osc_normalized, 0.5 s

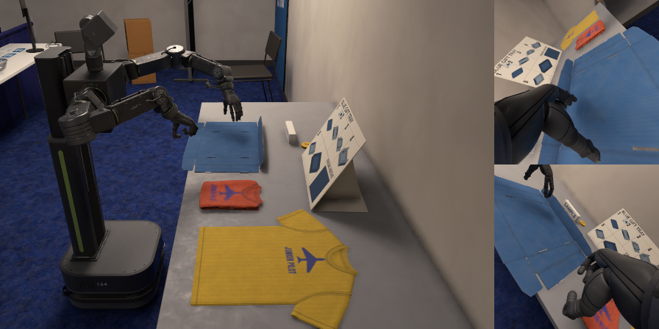R 434 -254 151, 0 0 -100, 94 34 0, 20, tips 13 17 90, 14 62 91, 5 37 63, -8 34 56, -18 33 50. L 591 120 96, 0 -1 -100, -47 88 -1, 81, tips 13 10 103, 18 -87 105, 3 -89 105, -10 -90 103, -24 -88 86. Base. Camera 648 -1730 808, 1 89 -46, 100 -1 1

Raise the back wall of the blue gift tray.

[0.002, 0.006, 0.000, 0.000, 0.000, 0.000, 0.51, 0.000, 0.000, 0.000, 0.000, 0.000, 0.000, 0.000, 0.000, 0.000, 0.000, 0.000, 0.000, 0.000, 0.000, 0.000, 0.003, 0.005, -0.004, 0.000, 0.000, 0.000, -0.99, 0.000, 0.000, 0.000, 0.000, 0.000, 0.000, 0.000, 0.000, 0.000, 0.000, 0.000, 0.000, 0.000, 0.000, 0.000, -0.313, 0.132, -0.010]
